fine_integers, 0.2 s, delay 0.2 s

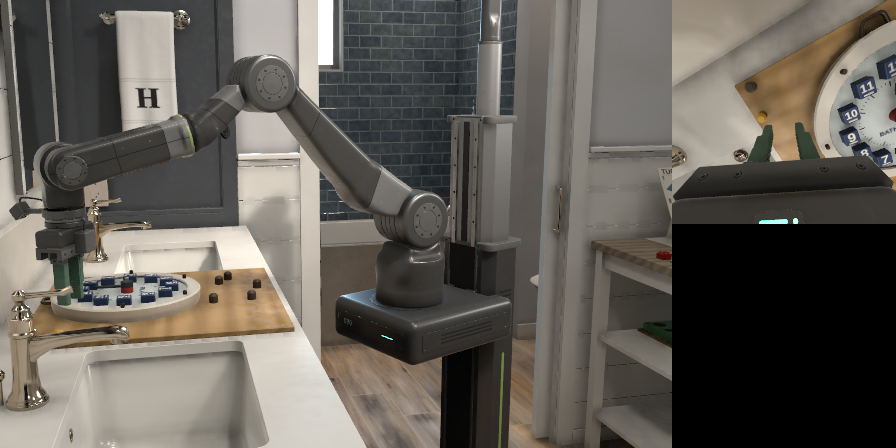R 726 -135 982, -1 0 -100, -72 -69 1, 31. Base. Camera 1070 1091 1315, -59 -79 -17, -80 60 0
72597,-13539,98220,28831,-12322,-89,3127,0,0,0

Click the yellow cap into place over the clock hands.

75668,-10811,95790,28880,-12337,-34,3127,-7,4,2
